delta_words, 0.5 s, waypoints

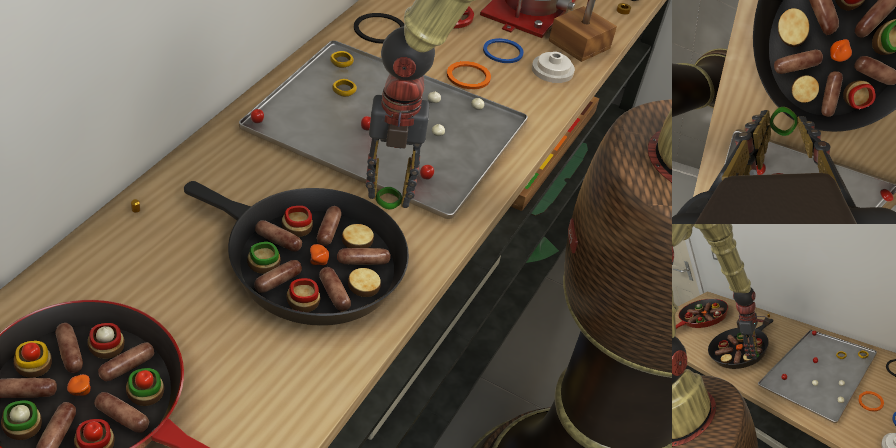R 175 1131 1300, 1 100 0, -99 1 12, 45. Base. Camera 1226, 5 68 73, 100 -7 0

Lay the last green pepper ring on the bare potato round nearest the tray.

R left 27 down 5 near 21 ccw 26 close 3 B500500500
